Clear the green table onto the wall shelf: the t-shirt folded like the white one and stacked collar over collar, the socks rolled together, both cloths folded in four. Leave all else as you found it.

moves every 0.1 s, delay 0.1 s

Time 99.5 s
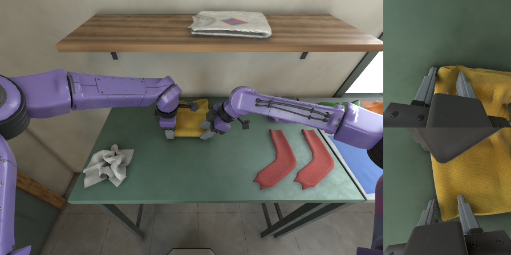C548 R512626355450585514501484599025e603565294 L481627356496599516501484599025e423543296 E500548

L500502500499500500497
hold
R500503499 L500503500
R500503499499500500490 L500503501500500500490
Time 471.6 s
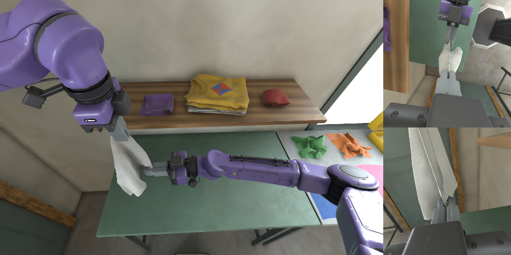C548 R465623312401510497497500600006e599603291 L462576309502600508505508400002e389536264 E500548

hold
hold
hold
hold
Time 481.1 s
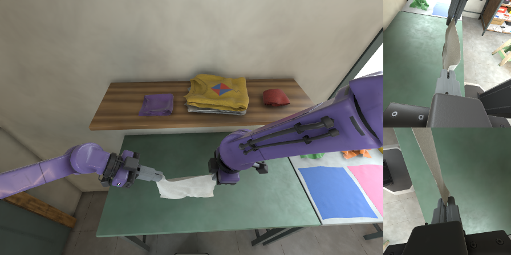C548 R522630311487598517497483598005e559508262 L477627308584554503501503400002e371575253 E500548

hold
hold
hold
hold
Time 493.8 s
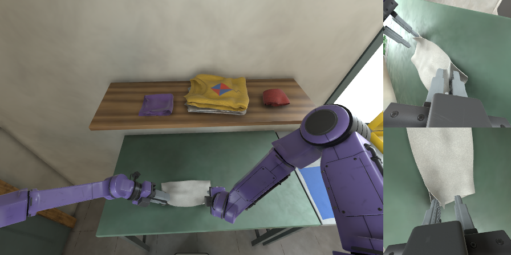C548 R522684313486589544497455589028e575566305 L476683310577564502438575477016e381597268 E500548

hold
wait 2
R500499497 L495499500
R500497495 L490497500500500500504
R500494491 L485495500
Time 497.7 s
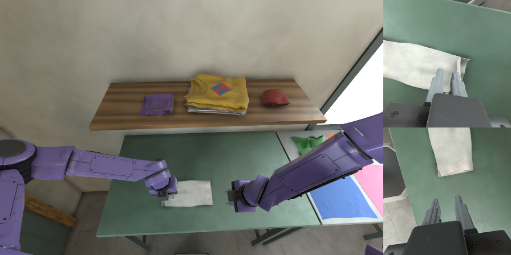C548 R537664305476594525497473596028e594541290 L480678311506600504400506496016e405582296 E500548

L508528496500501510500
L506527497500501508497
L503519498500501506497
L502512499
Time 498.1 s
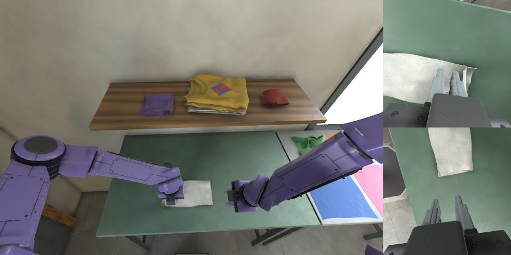C548 R537664305475594525497474596028e594541290 L483687310496600503400496497013e415586300 E500548

hold
hold
L500500500
hold
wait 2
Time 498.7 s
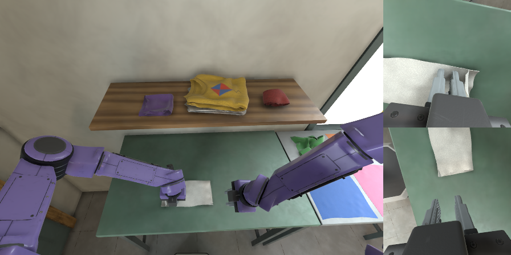C548 R537664305475594525497474596028e594541290 L483688310495600503400495497013e416587301 E500548

L500500500500499500500
hold
L499501500
L499501500500499500500
L499502500
L500502500
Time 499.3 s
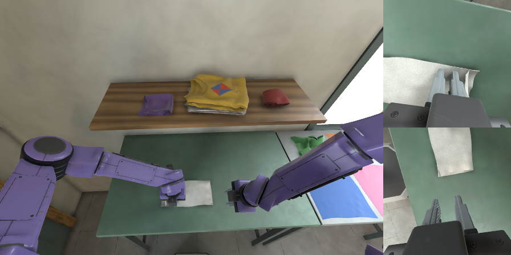C548 R537664305475594525497474596028e594541290 L483688310494600503400495496013e416587300 E500548

hold
hold
L500502500500500500508
L498501500500501499500
L496501499500501499513
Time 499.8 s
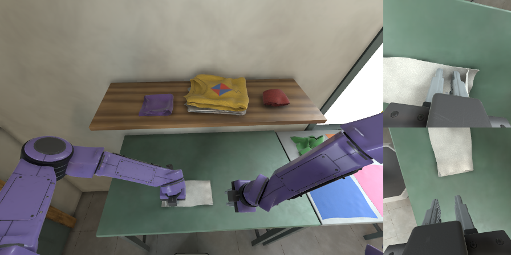C548 R537664305475594525497473596028e594541290 L483688310495600503400495496021e416587300 E500548

L494501499500501498500
L494502499500501498509
L493501500
L493501500500500499509
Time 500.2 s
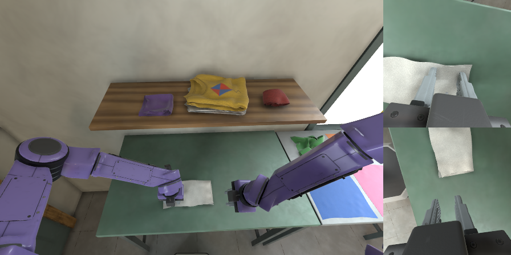C548 R537664305475594525497473596028e594541290 L481688310497600503400497497040e413587299 E500548

L492501500
L492501500500500500510
L492501500500500500500
L492502500500500500509
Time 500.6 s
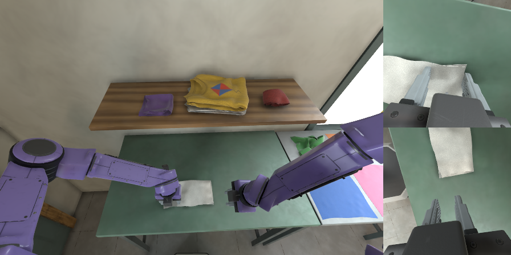C548 R537664305475594525497473596028e594541290 L479688310498600503400498497059e411587298 E500548

L491501499
L492501499500500500500
L493501500
L496501500
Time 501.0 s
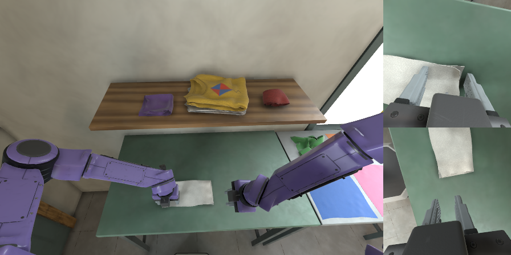C548 R537664305475594525497473596028e594541290 L477688310499600503400499497068e409586297 E500548

hold
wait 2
L499496500
L499491501500500500497
L499487503
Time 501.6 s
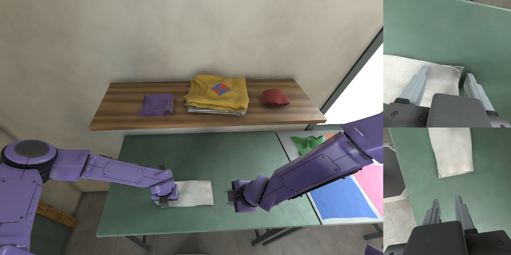C548 R537664305475594525497473596028e594541290 L476688310499600503400499497068e408586297 E500548

L500486504500500500494
L499487506
L498489508501500499493
L497491512
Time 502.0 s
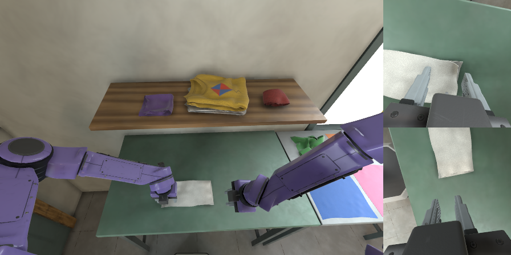C548 R537664305475594525497473596028e594541290 L476684311499600503400499497051e407583297 E500548

L495493514500500498494
L494495516500500498500
L493496517500500498500
L495498513
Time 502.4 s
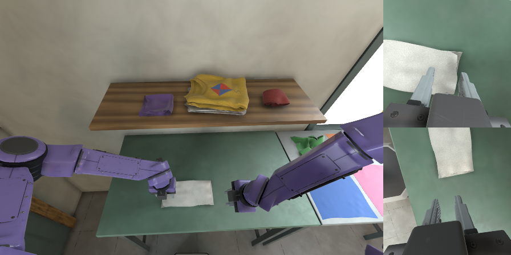C548 R537664305475594525497473596028e594541290 L474682315501600504400501497046e405582296 E500548

hold
hold
hold
hold
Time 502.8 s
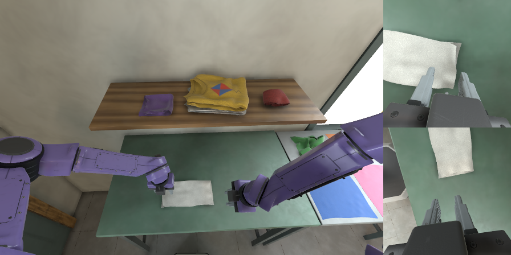C548 R537664305475594525497474596028e594541290 L473681318501600504400501497046e404582296 E500548

L499504500
L499508499
L499512499499500500500
L499514499
L499514499
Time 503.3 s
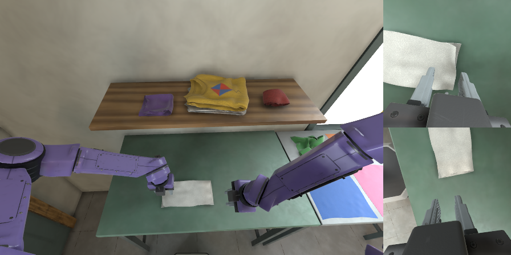C548 R537664305475594525497474596028e594541290 L473684318501600503400501497046e405583296 E500548

L499513499
L499509500
hold
hold
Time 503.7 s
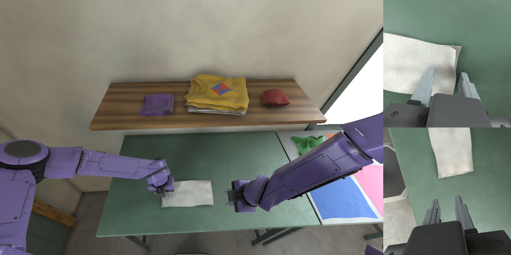C548 R537664305475594525497474596028e594541290 L473687318501600503400501497046e406585296 E500548

L500501500
hold
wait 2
L500502500
hold
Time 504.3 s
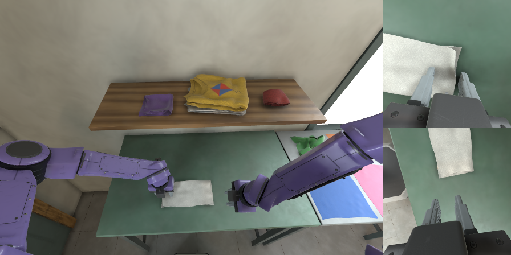C548 R537664305475594525497474596028e594541290 L473688318501600503400501497046e406586296 E500548

L500503500
L500503500
hold
L500502500
hold
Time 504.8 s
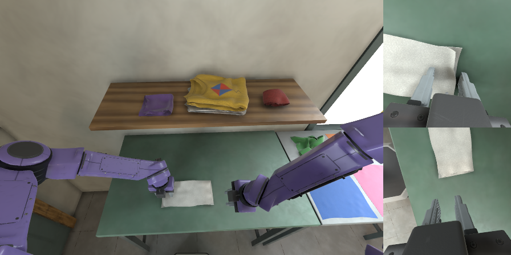C548 R537664305475594525497473596028e594541291 L473689318502600503400502497045e406586296 E500548

hold
L502502500499499500490
L504502500
L507502500499499500478
L508502500500500500500
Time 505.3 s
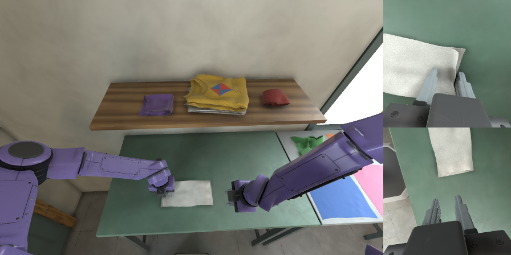C548 R537664305475594525497473596028e594541291 L474689318502600502400502496024e406586296 E500548

L508502500500500499490
L509502500
L509502499500500498493
L510502499500500496493
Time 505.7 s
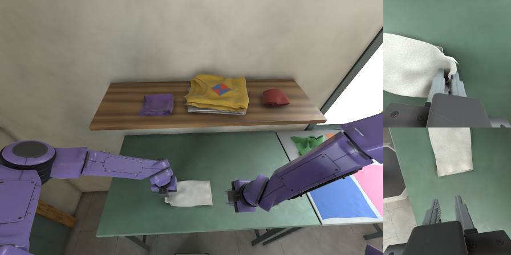C548 R537664305475594525497473596028e594541291 L476689318503600502400503496004e408587297 E500548

L508502499500500496500
L506502500
L503502500
hold
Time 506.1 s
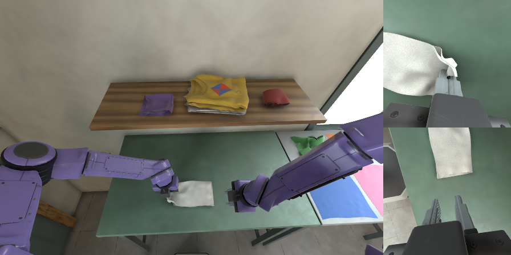C548 R537664305475594525497473596028e594541291 L478689318506600502400506496004e408588297 E500548

hold
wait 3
L501498500
L502494500
L503488500500500500495
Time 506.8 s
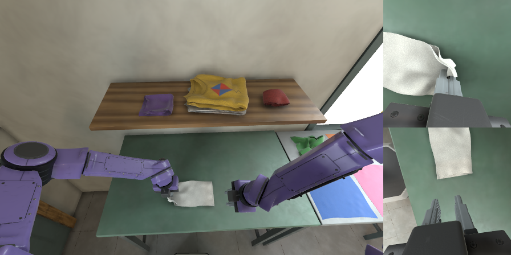C548 R537664305475594525497473596028e594541290 L479688318506600502400506496003e408588297 E500548

L504481499501500500500
L506477498501500501500
L508474497
L510473497502501502500
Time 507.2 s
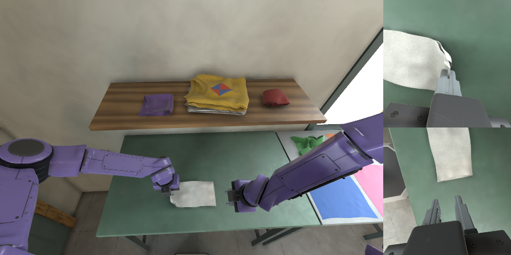C548 R537664305475594525497473596028e594541290 L480682318506600503400506496002e408584297 E500548

L509473496
L507473496502501502500
L505473496
L502472496501502502500
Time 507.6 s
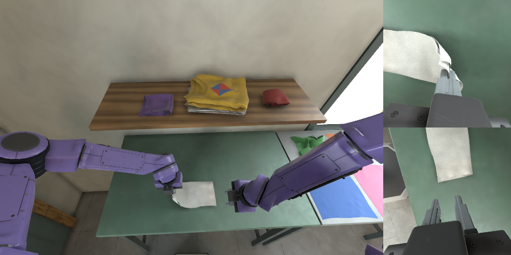C549 R537664305475594525497474596028e594541290 L483673316504600505400504497002e408579298 E500548

L501471495502503502500
L500471495502504502500
L500471495502504502500
L499471495501505502500
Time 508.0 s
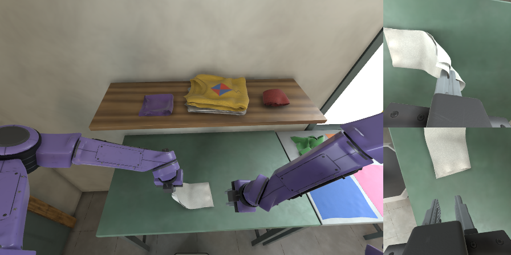C548 R537664305475594525497474596028e594541290 L483666315503600507400503500002e408575298 E500548

L499471495501505502500
L498471495501505502500
L498471495502504501500
L498472496502504501500
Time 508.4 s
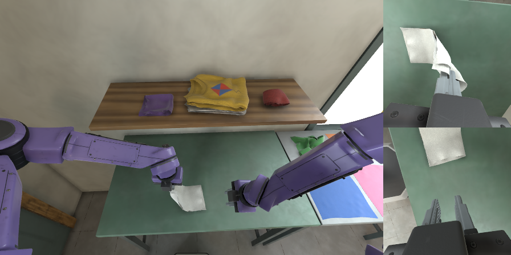C548 R537664305475594525497474596028e594541290 L483655314501600509400501506002e406567296 E500548

L498472497502505502500
L497473497501507502500
L497473498501510502500
L495474498501513502500
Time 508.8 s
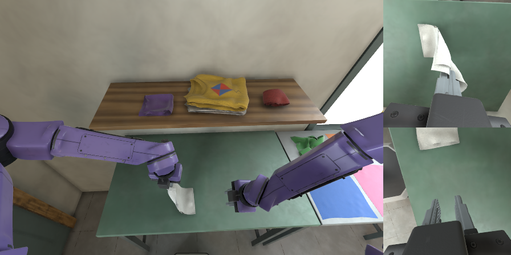C548 R537664305475594525497474596028e594541290 L482647313500599511401499513002e404562295 E500548

L494475498502515503500
L491475499502516503500
L490475499502517503500
L488475499502517503500
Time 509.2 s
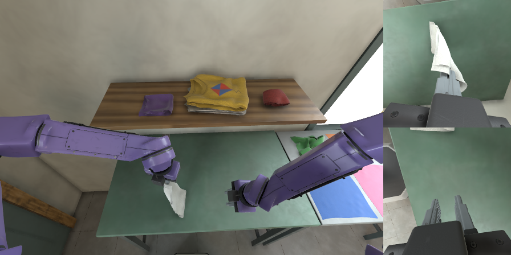C548 R537664305475594525497474596028e594541290 L480639312500599513404496529002e402557292 E500548

L486476498502517503500
L485476498502517502500
L484477498502517502500
L483478499502517502500
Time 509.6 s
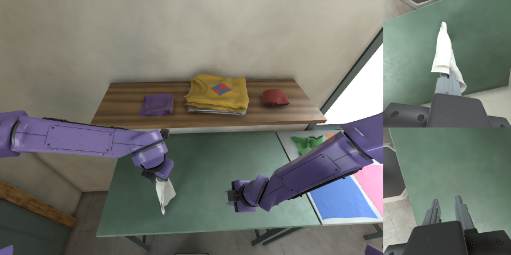C548 R537664305475594525497474596028e594541290 L475631312500599515411493546002e397552286 E500548

L484480499502515503500
L486483499501513502500
L489487500501510502500
L493491500
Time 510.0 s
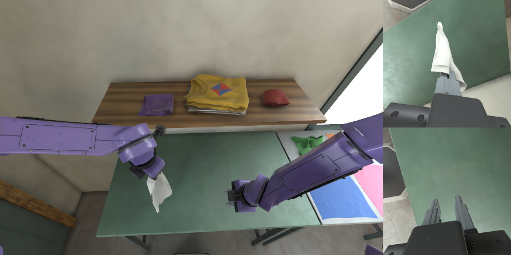C548 R537664305475594525497474596028e594541290 L471626312500599517419490558002e392550281 E500548

L496496500500504501500
hold
hold
hold
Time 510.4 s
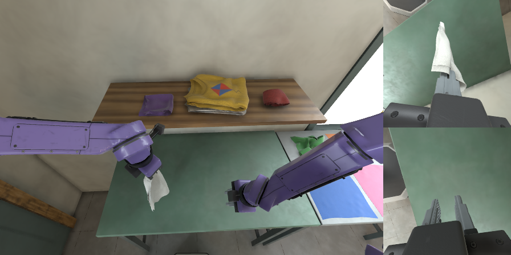C548 R537664305475594525497474596028e594541290 L470625311500599517422489561002e392549280 E500548

hold
R498496501499500503503 L499498500500502500500
R496493501499499505506 L498497500500504501500
R494487502498499508500 L497495500499507501500
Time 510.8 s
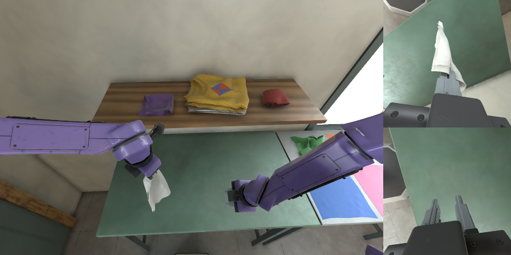C549 R537663305473593524497474597034e595540289 L469624312500599517423489562002e391549279 E500548

R492484502497498510503 L496493500499509501500
R490480502497497513500 L496492501498511502500
R488479502496497514503 L495491501498512502500
R487478503496497515500 L495491501498513502500
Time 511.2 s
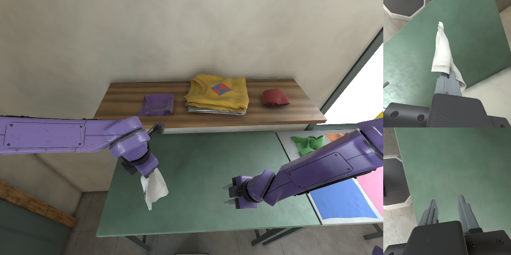C548 R534659306464591521498476597040e598538286 L468622312500599516429489569002e390549278 E500548

R486477504496497515503 L495491500498513502500
R486477503496497515500 L495492500498514502500
R485477504496497515503 L495492500498514502500
R484478504496497515500 L495492501498514502500
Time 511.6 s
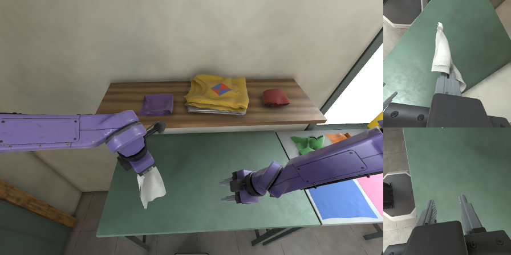C548 R530651307447584515498481598046e603536281 L466619312500599513441489580002e389547276 E500548

R484479504496497515503e506499494 L495492501498513502500
R484479503496497515500e503499496 L495493501498513502500
R483479504496497516504e501499498 L496493501498513502500
R483479505497497515500 L496494500498513502500
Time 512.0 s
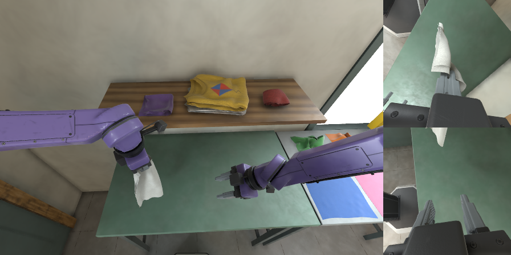C548 R525645307436576510498485599053e604535279 L465617312500599512452490587002e389547275 E500548

R482479504497498515503 L496494500499512501500
R481479505497498515500 L496495500499510501500
R481479504496499515504 L496495500499509501500
R480480504496499514500 L496495500499509501500
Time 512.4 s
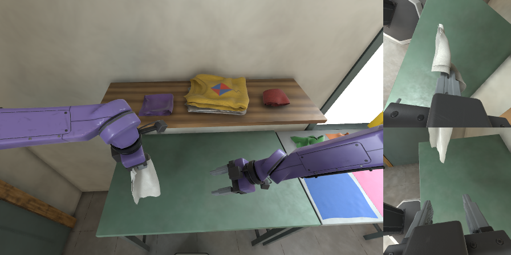C548 R519638309423564506497488599060e605536280 L464615312500599510464491593002e388546274 E500548

R480480505496499514504 L497495501499509501500
R479480505497499514500 L497495501499509501500
R478480505497499514503 L497495501498509501500
R478480505497499514500e508518506 L497495500498509501500
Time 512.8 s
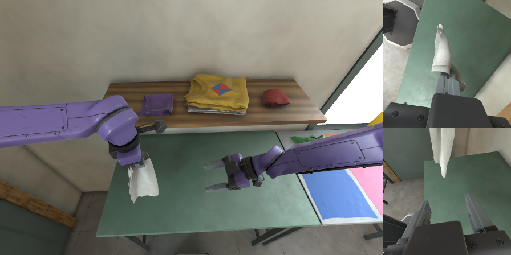C548 R512632311415552502498492600067e606539281 L463614312500600509473491596002e388546273 E500548

R478481505497499514504e507519507 L497495500498509500500
R477481506497499515500 L497496500499509500500
R477481506496499515504 L497496500499508500500
R475481506496499515500 L497497500499508501500
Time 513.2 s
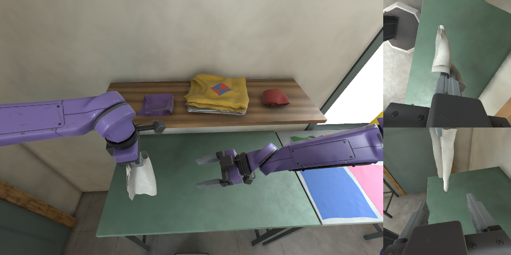C548 R505626312408539500498495600075e608545284 L462612312500600507483493598002e387546272 E500548

R475481506496499514503 L497497500499508501500
R476483506497500513500 L497498500499509501500
R477484505497500513500 L498498500499508501500
R480486504498500511500 L498498500499507501500
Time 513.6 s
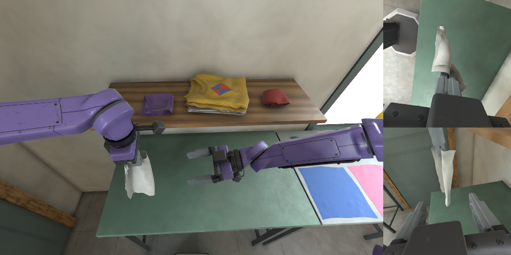C549 R497620314403525498497499600078e607551287 L461612312500600506492494599002e387545271 E500548

R484489503498499509500 L499498500499505500500
R490493502
R495496502499500503500 L500499500500502500500
hold
